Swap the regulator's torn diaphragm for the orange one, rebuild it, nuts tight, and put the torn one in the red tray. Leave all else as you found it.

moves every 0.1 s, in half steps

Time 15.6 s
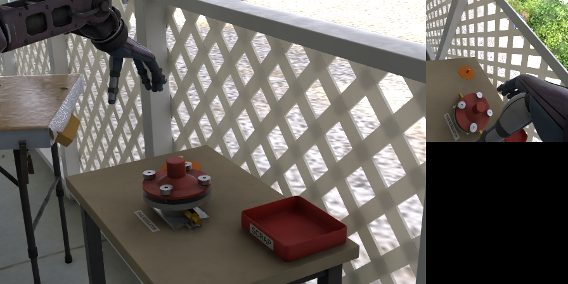C522 R459588530500600500562500578080t513490603i518589604m503590605r489590602l476588586e400552464

R498500502
B498497499
B494488497
B489475495
B483463492
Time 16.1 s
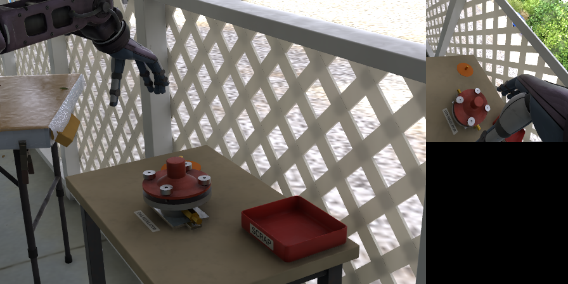C522 R462587524500600500563500578080t513490603i518589604m503590605r489590602l476588586e402552459

B478454490
B475448489
B475445488
B475446488
B476450489
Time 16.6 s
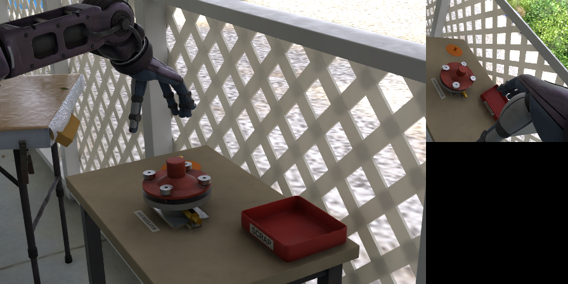C522 R475588490499600500566500575080t513490603i518589604m503590605r489590602l476588586e411552430

B480457491
B484466493
R499498506 B490479495
B495491498
hold
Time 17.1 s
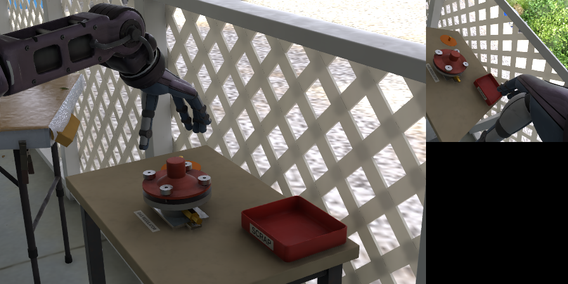C522 R480588474500600500568500574080t513490603i518589604m503590605r489590602l476588586e416552413

hold
hold
hold
hold
hold
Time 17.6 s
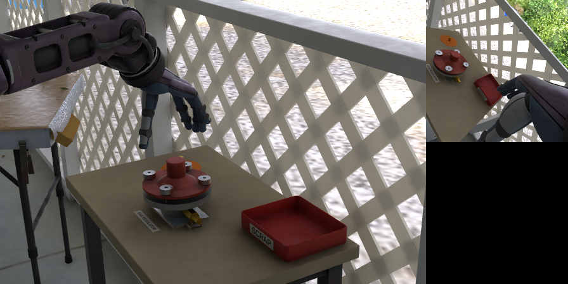C522 R480588475499600500568500574080t513490603i518589604m503590605r489590602l476588586e416552413

hold
hold
Ri499500500m500494500r500499500
Ri497500500m500472495r500483501l501493503
Ri496500500m501453477r501456489l503469505
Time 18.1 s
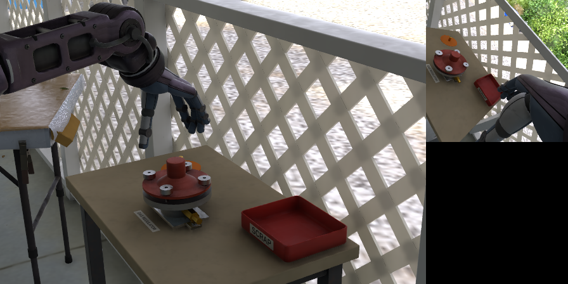C522 R480588475500600500568500574078t513490603i516589604m503572604r489580603l477584588e416552413

Ri496500500m502456463r502447464l506449489
Rm502475466r502463455l505453465
Rr501486465l504476460
Rm500498493l501496474
Rm500499495r500500496l500500493
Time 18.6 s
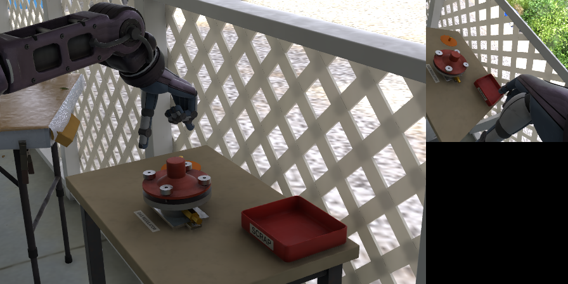C522 R480588475500600500568500574060t513489603i513588604m505537566r491533557l482533552e416552413

Rr500500498l500500498
R498504502500500502500
R499512504503502506500l500500499e508514497
R499526508506506511500l500500499e513528494
R498540513511510516500e521542492
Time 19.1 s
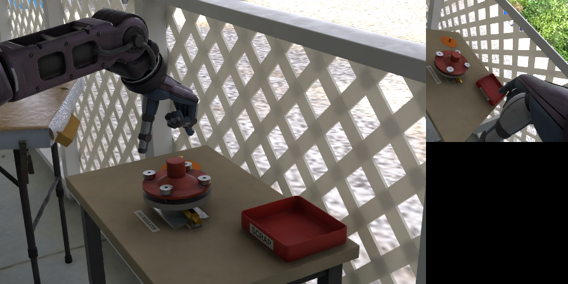C522 R479591476495600503569501572060t513489603i513588604m505536562r491533556l482532551e417554413

R496554521512512522500e527554493
R492562534513512526500e536566495
R489572549514510530500e548572505
R484574566512510532500e556576514
R479574583509508535500e564574527
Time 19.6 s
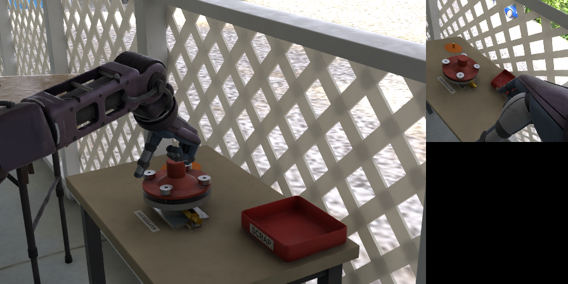C522 R476607486473595515574511566060t513489603i513588604m505536562r491533556l482532550e426569413

R473568598504506534500e575570545
R468560612500504533500e580560556
R463548619493504526500e582542570
R457536622487504519500e578524583
R458522616481504510500
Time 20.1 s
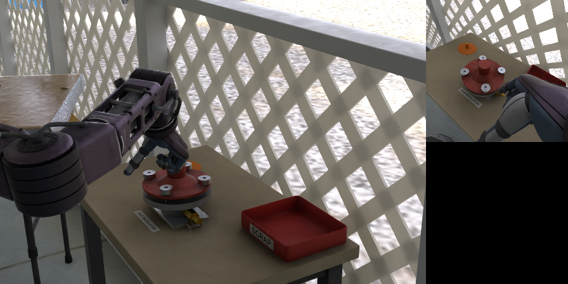C522 R468619513453587513572530562060t513489603i513588604m505536562r491533556l482532550e445582428

R462512605478506500500
R468500591474508491500
R477490573474514480500
R489482553477522474500e533454577
R500478535480528471500e504356552
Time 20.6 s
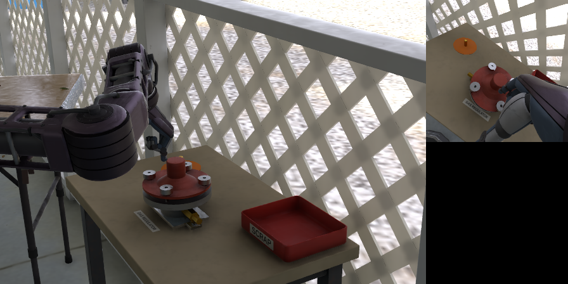C522 R463618531464593499582532547060t513489603i513588604m505536562r491533556l482532550e458581451

R511474516484532470500e488342543
R522470500488538468500e478356533
R534462488491542463500e472384525
R532464484496536466500e475420517
R526468485497530472500e478442512
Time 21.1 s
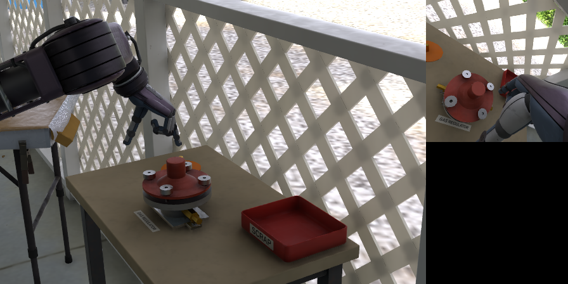C522 R469612531488599499597512521060t513489603i513588604m505536562r491533556l482532550e455553459

R523472483500524476500e479452508
R518476487500518480500e482464503
R512482490500512488500e488476500
R505490495499508494500
hold
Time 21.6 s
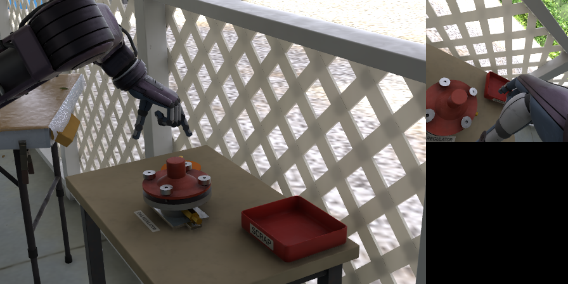C522 R473607528499600500600501508060t513489603i513588604m505536562r491533556l482532550e451545460

R498498502500500498500
hold
hold
hold
R498500500
R496500501
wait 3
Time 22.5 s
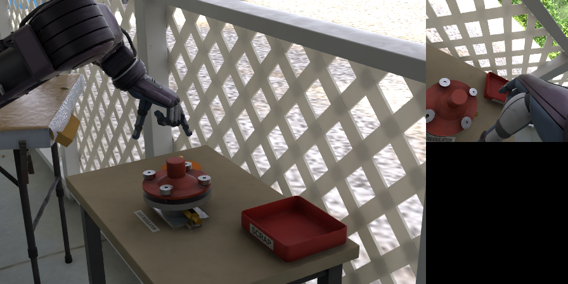C522 R473607528500600500600500508060t513489603i513588604m505536562r491533556l482532550e451545460

R496504501t500510501i500489501
R496510501t500512501i500488501
R496516501t500515501i500487501
R498518502t500512500i500490500
R498522502t500513500i500489500
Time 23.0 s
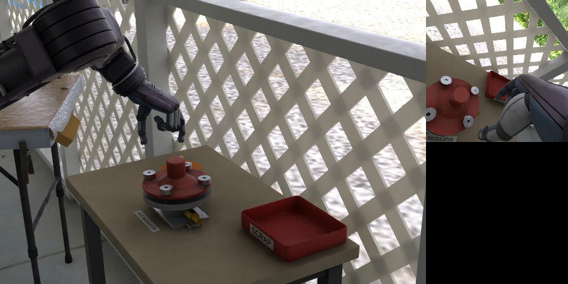C522 R473610528500600500600500508035t513506605i513571606m505536562r491533556l482532550e452546461

R498526500t500512500i500490500
R498530500t500506500i500496500
R498532500t501523495i502479495m500500498r500501498l501501498
R498534500t500502500i500498500m500501500r500501500l501500500
R496536501t501515496i502483495m500500499r500500499l501500499
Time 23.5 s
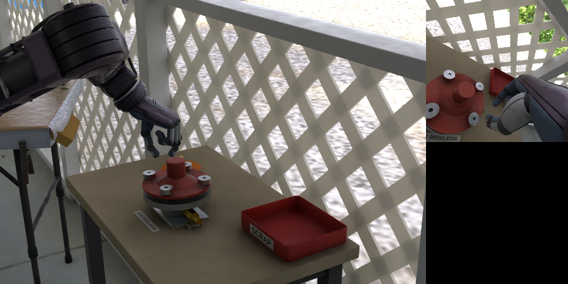C522 R473618528500600500600500509010t513524603i514556604m505537561r491534555l482533550e454549462

R498534500t500491502i499508502m500500501r500500501l500500501
R498532500t500493501
R498528500r500500501
R496524501
R496522501
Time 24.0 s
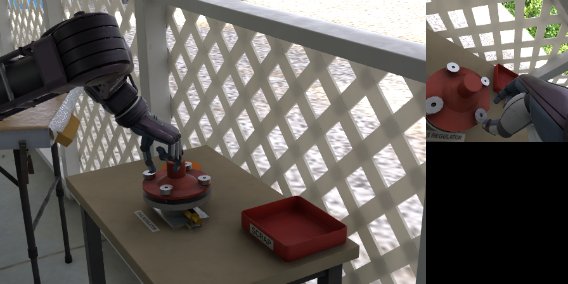C522 R473625528500600500600500508019t513517604i513561606m505536562r492534556l482533550e456552464

R498518500
R498516500
R498512500
R498508502
hold
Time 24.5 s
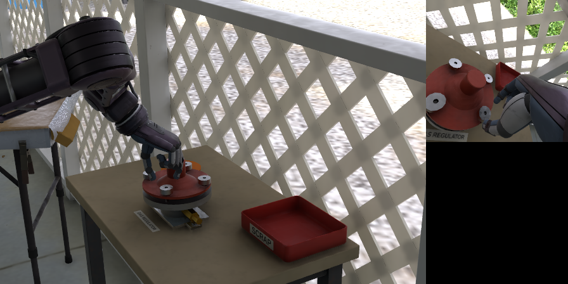C522 R473629528500600500600500508020t513516604i513561606m505536562r492534556l482533550e456554466

hold
hold
R498514500
R498528500
R500536500
R500532500
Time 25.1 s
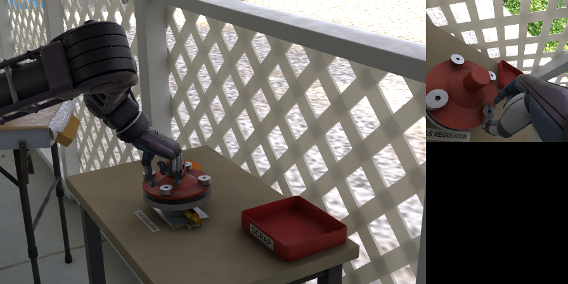C522 R473633528500600500600500508020t513516604i513561606m505536562r492534556l482533550e458556467

R498518500
hold
R496500501
hold
R498500500
Rt500505500i500494499
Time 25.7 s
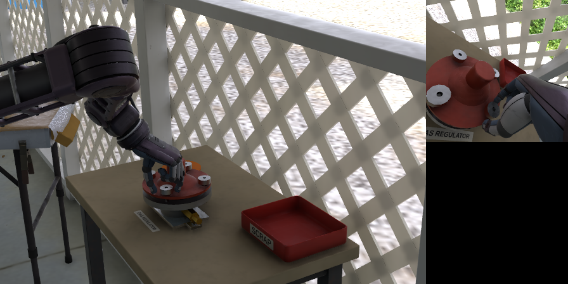C522 R473635528500600500600500508020t513516604i513561606m505536562r492534556l482533550e458558468

R498500500500502500500e503510493
Rt500505500i500494500e503512493
Rt500504500i500498500
Rt500504500i500501500
R498498500
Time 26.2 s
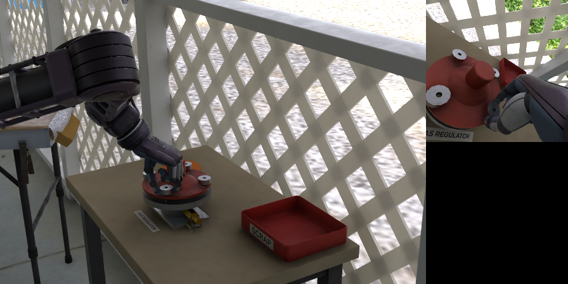C522 R473636528500600500600500508012t513523605i513558605m505536562r492534556l482533550e459559467

Rt500507498i501490498
Rt502524491i504473490m500500498r500500498l500500498
Rt505537480i507461479m500500497
Rt506541476i509460475r500500497l501500498
Rt506541475i509461474m500500497l501501498
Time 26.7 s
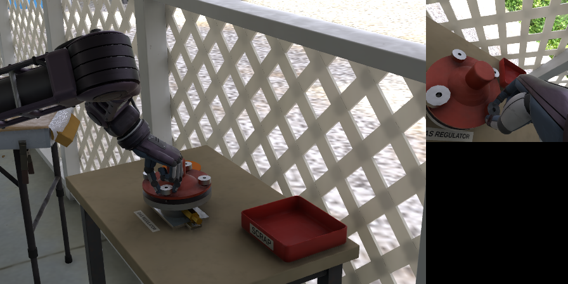C522 R473636528500600500600500508008t513525604i513555605m505536559r492534553l482533548e459559467

Ri509460474r500500498
Rm500500497r500500498l500500498
R500498500500494500500r500500498l500500498
R500498500500480500500e502522467
R500498498500468500500t506539476m500500498r500500498l500500498e501536451
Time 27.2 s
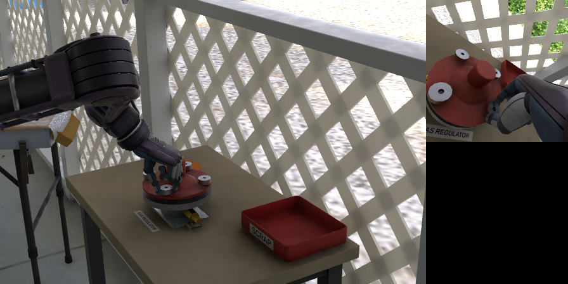C522 R473636528500600500599500515007t514526604i512555605m505536556r492534550l482534545e459560465

R502498498500464500500e500542443
R502498500500462500500
R502498500500462500500t501539476m500501498r500501498l500501499e494540446
R500498502500462500500
R500498502502466500500e492538457
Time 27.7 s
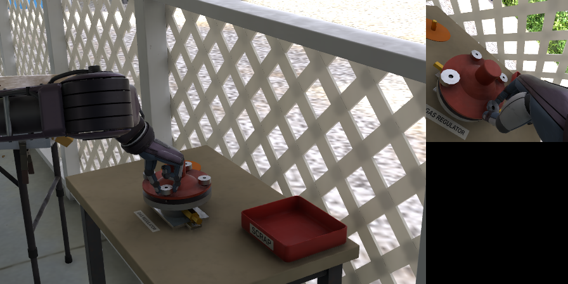C522 R473636527500600500590500543007t520527603i512555605m505537553r492535548l482534544e458569454

R501498504502468500500
R499498506500470500500t496538477i509459473r500501499l500501499e494530469
R498498509500472500500
R496498511500474500500
R494498511502476500500e495516483
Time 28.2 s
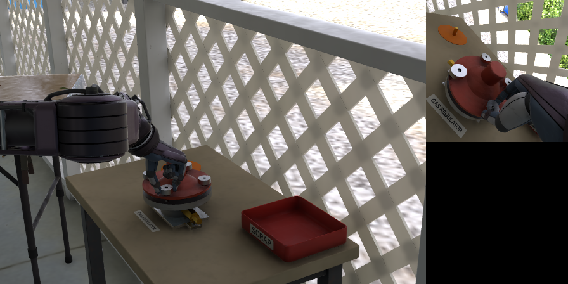C522 R473636527500600499579500561007t522527603i512555605m505537553r492535547l481535543e457574448

R494498511502478500500t493537477r500501500e495516485
R492498512502480500500e496514489
R492498512500484500500t492537477i509458472e498508490
R492498512500488500500
R494498509500492500500
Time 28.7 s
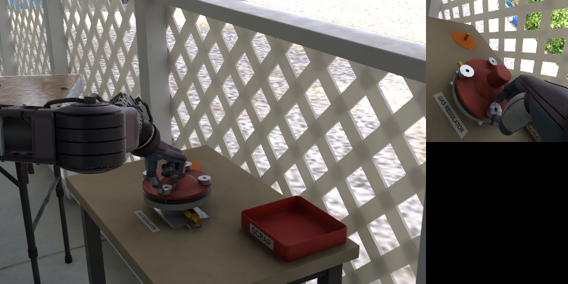C522 R472636529500600500571500570006t504527602i514555605m505537553r492536547l481536543e456577446

Rt506537479
hold
Rt519535481i505462475
Rt517529488i503471484
Rt507511498i500490496
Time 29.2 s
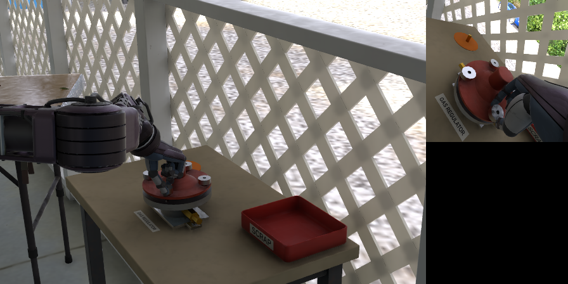C522 R472636530500600500570500571003t496528600i516550604m505537553r492536547l481536543e456577446

Rt501499500i499503500
Rt500497500i499505501
Rt501496499i500506500
Rt508489502i498510501m500499504r500498502l501498502
Rt512491503i498511500m500500505r500497503l501497503
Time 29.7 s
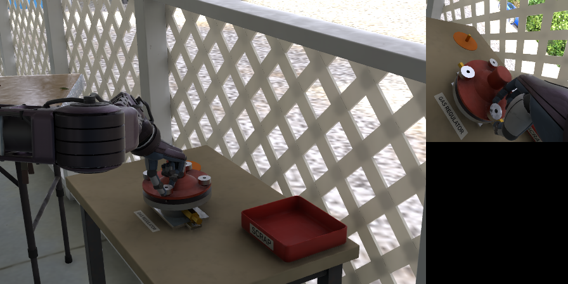C522 R472635529500600500570500571016t500520601i515560605m505537555r492535548l482534544e456577446

Rt512494504i497509501m500500506r500498506l500499503
Rt509498502i499502500m500500505l500499503
R502500500i499500501m500500504r500500503
R504500497t503500500r500500502
Rt502500500m500500502r500500502l500500501
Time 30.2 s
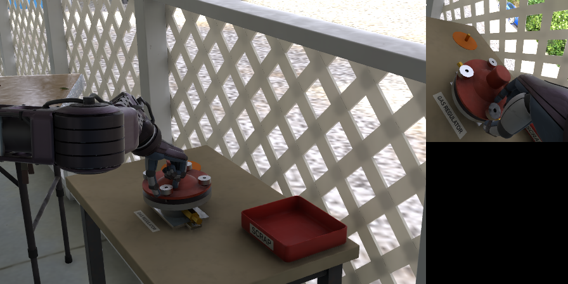C522 R473635528500600500570500571021t511516604i513564605m505537561r492534554l482533547e456577445

Ri499500500l500500501
Rl500500501
Ri500498500r500500501l500500501
Rl500500502
R498490500
R498476500
R505464503500508500500
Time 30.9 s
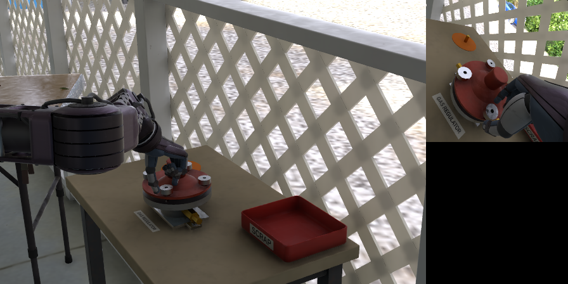C522 R473633528500600500571500571020t512516604i513562606m505537562r492534555l482533550e456577445

R514464510500522500500
R523470516500532500500
R530480519500538500500
R536486520500538500500
R537490522500538500500
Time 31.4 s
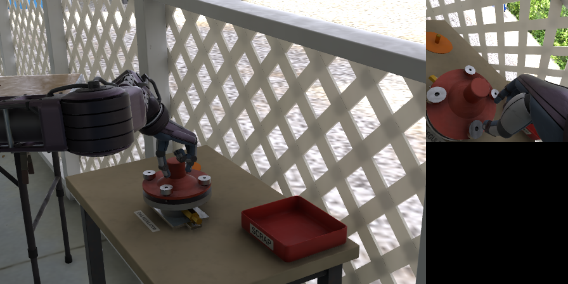C522 R480627532500600500587500549020t512516604i513562606m505537562r492534555l482533550e458574451

R537492522500538500500e512478553
R537498522500538500500e510478553
R538500519500538498500e509486551
R539504521500540498500
R532514517500536498500
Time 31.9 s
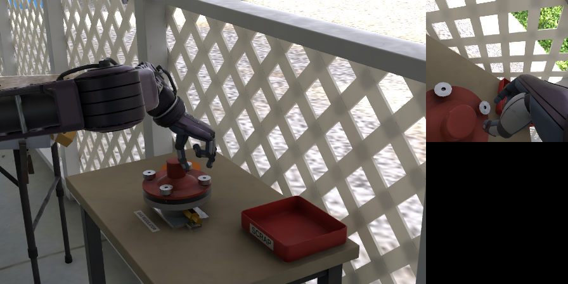C522 R489627537500600500598500519020t512516604i513562606m505537562r492534556l482533550e461570464

R519528513500528500500
R509538506500516500500
R502540502
R498530500
R496516499
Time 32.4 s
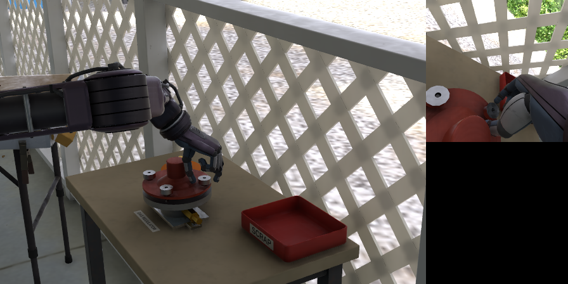C522 R491635538500600500600500509020t512516604i513562606m505537562r492534556l482533550e462573470

R496502501500500500500
hold
R498500500
Rt500504501i500494500
hold
R496498501500498498500t500504500i500494500
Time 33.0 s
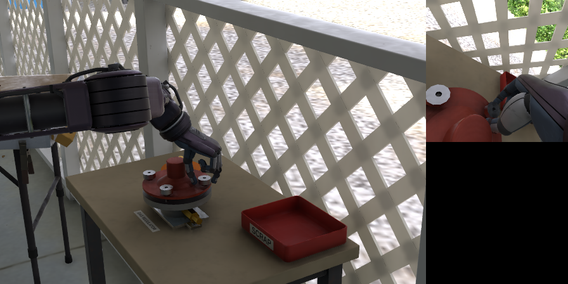C522 R491636538499600500600501509014t512520605i513557606m505537562r492534556l482533550e462573470

Rt500506500i500494500
Rt500506500
Rt500505500i500498500
Rt501509497i502488496m500500499
Rt503525489i505471487m500500497r500500498l501500498
Rt505538478i509459475
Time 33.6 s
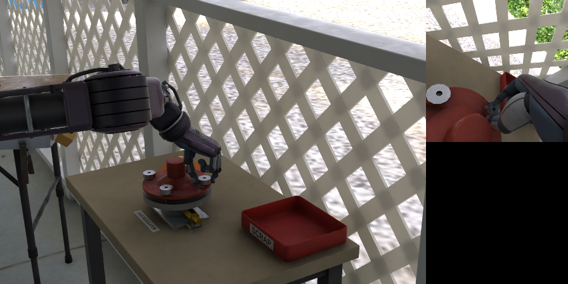C522 R491636538500600500600500510009t513524604i513555606m505537561r492534555l482533549e462573470

Rt506541475i509458472m500500497r500500497
Rm500500497l501500498
Rt506540476r500500498
Ri510457471m500500497r500500498l500500498
R500498502500498500500r500500498l500500498
R500498500500488500500
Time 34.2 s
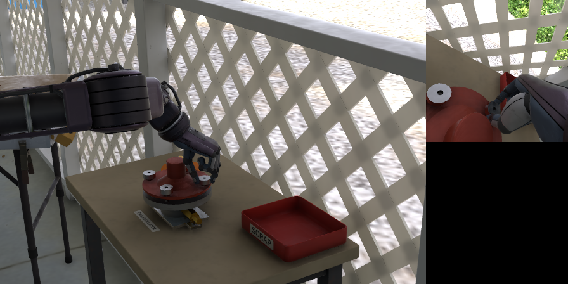C522 R491636538500600500599500510008t513526604i513555605m505537556r492533551l482533546e462573470

R500498498500474500500m500500498r500500498l500500498
R500498498500466500500
R502498498500462500500
R502498500500462500500m500501498r499501498l500501499e495498471
R502496500500462500500
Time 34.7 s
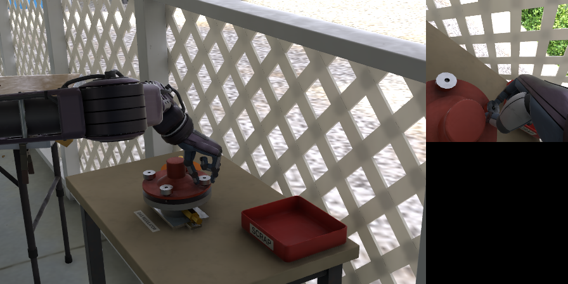C522 R491636537500600500594500535007t518526604i512555605m506537554r492534549l482533544e461574464

R500496502500464500500t500539477i510458472
R499498504500466500500
R497498507500470500500t496538477r500501499l500501499
R497496507502472500500
R496496509502474500500
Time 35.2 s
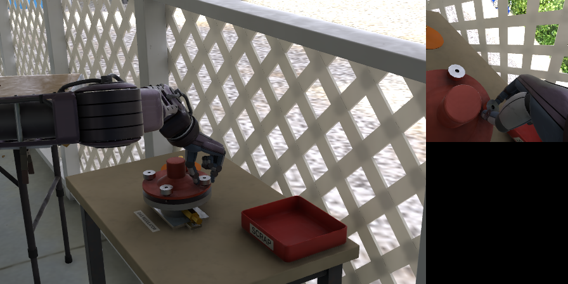C522 R492636537500600499582500557007t522527603i512555605m506538553r491535547l482535543e460574459

R494496509502474500500t493538477i510457471r500501500
R492496512500478500500
R492496512500480500500
R490496512500482500500t492537477i509457471
R490496512502486502500
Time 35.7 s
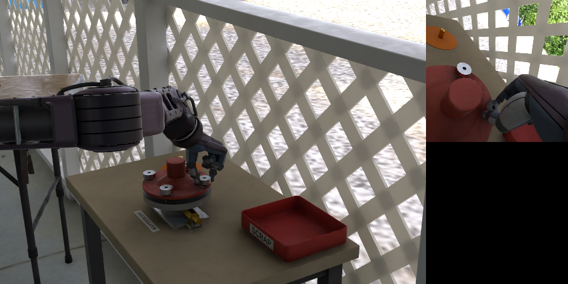C522 R491636537500600499572500569007t519527604i512556605m506538553r492536547l482535543e460575458

Rt494537478i509455470
R495498507500496500500
Rt512536480i507457471
Rt519535481i506460472
Rt523535481i505463474
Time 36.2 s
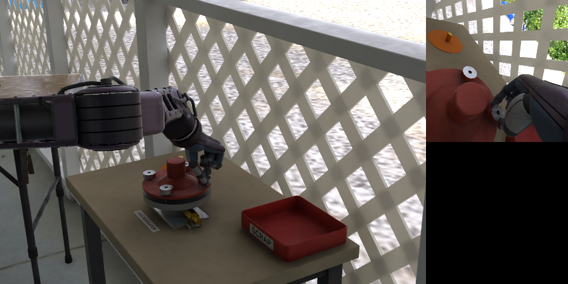C522 R490636540500600500569500572001t494529600i516549604m506538553r492536547l482535543e460575458

R499494496t513520494i501480490
Rt500501500i500501500
Rt500498500i500503500
Rt500497499i500505500
Rt505489501i499509500m500499502r500500501l500500501
